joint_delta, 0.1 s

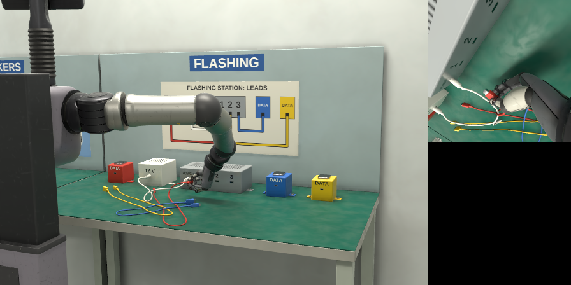R joints 101 72 50 89 141 51 -92, 475 -239 55, 19 95 -23, -4 -23 -97, 2, tips 13 32 104, 20 47 105, 6 47 105, -8 32 49. Torso joints 757. Base. Camera -1085 -951 452, 92 37 -15, 37 -93 -2

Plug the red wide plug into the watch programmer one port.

R441481522445592515441498t506540473i495478488m497481487r500500500 B500500500
